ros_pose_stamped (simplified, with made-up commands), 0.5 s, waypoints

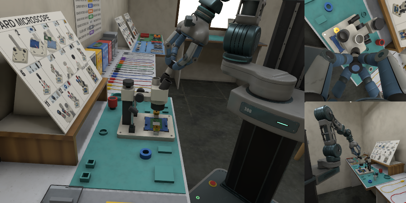R 324 -242 1029, 30 -30 -91, -50 -86 12, 23, tips 0 -20 157, 21 0 157, 0 22 157, -21 0 157. Base. Camera 868 204 1215, -64 -63 -43, -72 69 7
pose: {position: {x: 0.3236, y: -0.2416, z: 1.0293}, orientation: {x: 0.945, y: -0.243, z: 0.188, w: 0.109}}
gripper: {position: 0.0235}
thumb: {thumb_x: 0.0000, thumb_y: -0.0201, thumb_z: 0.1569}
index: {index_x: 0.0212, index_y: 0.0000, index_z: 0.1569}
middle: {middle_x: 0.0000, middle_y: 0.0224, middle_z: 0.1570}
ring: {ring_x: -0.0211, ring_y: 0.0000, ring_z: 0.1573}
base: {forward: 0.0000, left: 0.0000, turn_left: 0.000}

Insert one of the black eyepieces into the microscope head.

pose: {position: {x: 0.3274, y: -0.2441, z: 1.0212}, orientation: {x: 0.944, y: -0.246, z: 0.188, w: 0.114}}
gripper: {position: 0.0090}
thumb: {thumb_x: 0.0000, thumb_y: -0.0096, thumb_z: 0.1518}
index: {index_x: 0.0041, index_y: 0.0010, index_z: 0.1488}
middle: {middle_x: 0.0000, middle_y: 0.0046, middle_z: 0.1485}
ring: {ring_x: -0.0031, ring_y: 0.0010, ring_z: 0.1483}
